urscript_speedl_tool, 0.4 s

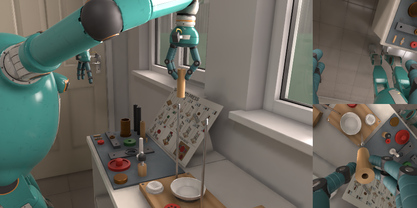R 80 124 807, -4 100 3, -93 -5 37, 17, tips 0 -20 146, 12 14 146, -12 14 147. L -374 234 1345, 0 100 0, 57 0 -82, 126, tips 0 75 145, 12 -74 147, -12 -74 147. Base. Camera 521, 0 27 96, 100 -1 0

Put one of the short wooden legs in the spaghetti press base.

speedl(in_tool([0.030, 0.001, 0.026, -0.01, -0.01, 0.00]), a=5) # right
rq_move(250) # right
set_thumb([0.000, 0.000, 0.000]) # right
set_index([0.000, 0.000, 0.000]) # right
set_middle([0.000, 0.000, 0.000]) # right
speedl(in_tool([0.000, 0.000, 0.000, 0.00, 0.00, 0.00]), a=5) # left
rq_move(0) # left
set_thumb([0.000, 0.000, 0.000]) # left
set_index([0.000, 0.000, 0.000]) # left
set_middle([0.000, 0.000, 0.000]) # left
set_base([0.000, 0.000, 0.000])
